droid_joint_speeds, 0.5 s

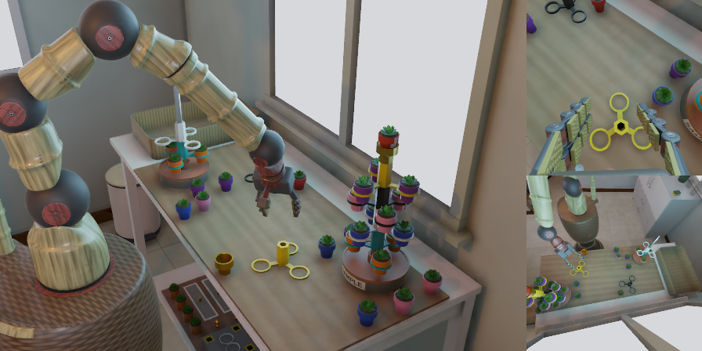R joints 37 -9 56 93 47 34 -96, 516 -226 176, 44 18 -88, 36 -93 -1, 68. Torso joints 237. Base. Camera -475 -963 992, 68 54 -50, 62 -79 -2

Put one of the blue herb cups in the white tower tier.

[0.47, 0.37, -0.10, -0.39, -0.17, 0.30, -0.24, 0.49, 0.002, 0.000, 0.000, 0.000]
